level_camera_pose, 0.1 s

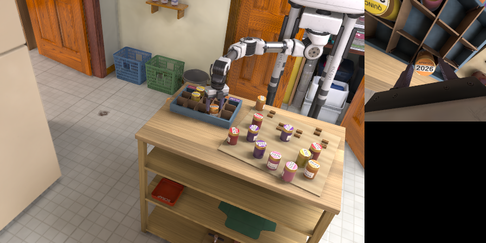R 214 860 1266, 0 100 0, 94 0 35, 64. Base. Camera 1783, 4 60 80, 100 -6 0
R554715567500600500594500535064 B500500500

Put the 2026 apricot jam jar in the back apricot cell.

R554715567500600500594500535066
